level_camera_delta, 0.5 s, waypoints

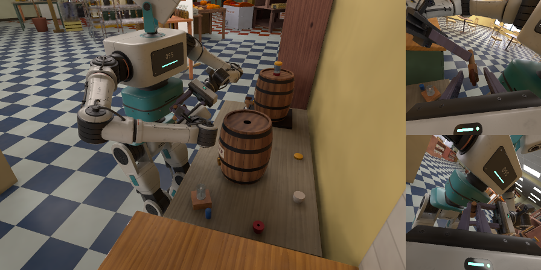R -98 429 843, -41 14 90, 75 -52 42, 15. L -100 467 882, -69 37 -62, -73 -38 57, 62. Base. Camera 787, 0 54 84, 100 1 0

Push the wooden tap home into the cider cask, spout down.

R500500500500500500495 L499500501501499501458 B500500500
